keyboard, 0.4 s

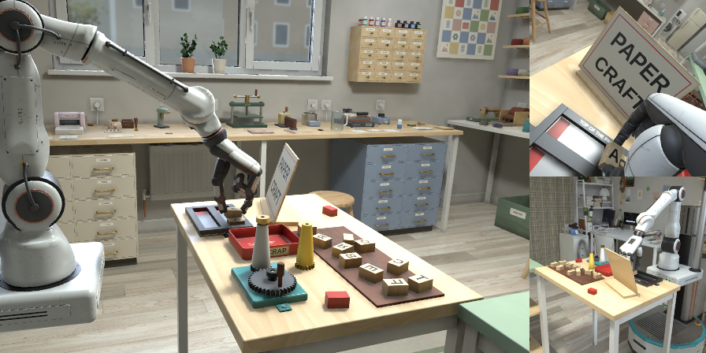R -72 381 1186, -10 99 -4, 93 11 35, 20, tips 21 39 176, 21 96 178, 9 64 89, -14 61 80, -31 59 72. Camera 435, 1 24 97, 100 -3 0

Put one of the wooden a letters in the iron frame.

> d3 f6 l1 x15
